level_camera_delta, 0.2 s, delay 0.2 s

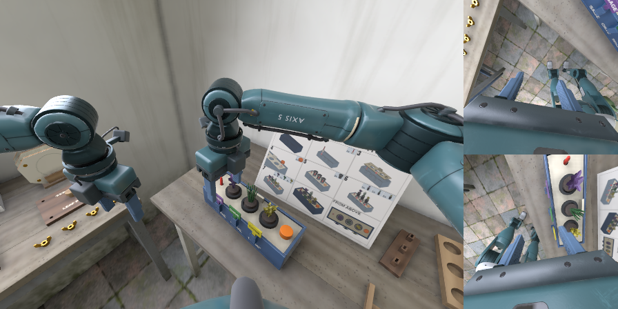R -16 324 291, -1 100 0, 70 1 71, 70. L -232 331 233, -1 100 1, 95 2 -30, 67. Base. Head 4 38. Camera 576, 0 62 79, 100 0 0

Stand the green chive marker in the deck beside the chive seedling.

R498499499500500500500 L500500500500500500501 B500500500
